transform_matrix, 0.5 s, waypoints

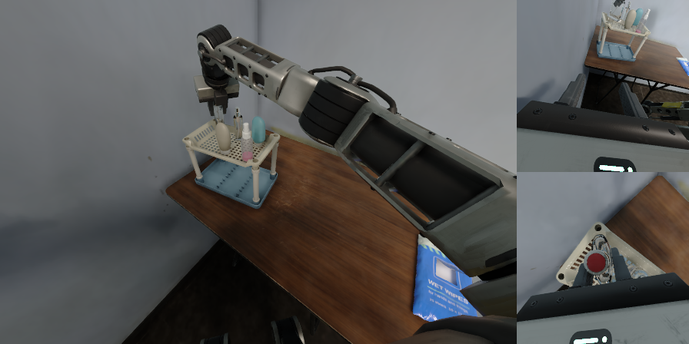R 677 10 268, 49 11 -87, 21 -98 0, 30. L 324 447 261, 62 -69 -38, -74 -67 0, 60. Base. Head -11 43. Camera 121 -16 506, 71 -14 -69, -19 -98 0
right matrix: 0.848 0.214 0.485 0.677 0.184 -0.977 0.110 0.010 0.497 -0.004 -0.868 0.268; gripper: 0.030
left matrix: 0.258 -0.741 0.620 0.324 -0.279 -0.672 -0.686 0.447 0.925 0.004 -0.380 0.261; gripper: 0.060
base: 0.000 0.000 0.000
head: -0.191 0.759

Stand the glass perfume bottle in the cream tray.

right matrix: 0.847 0.214 0.486 0.677 0.184 -0.977 0.110 0.010 0.498 -0.004 -0.867 0.246; gripper: 0.026
left matrix: 0.250 -0.737 0.628 0.324 -0.277 -0.676 -0.683 0.447 0.928 -0.003 -0.373 0.261
base: 0.000 0.000 0.001
head: -0.189 0.759
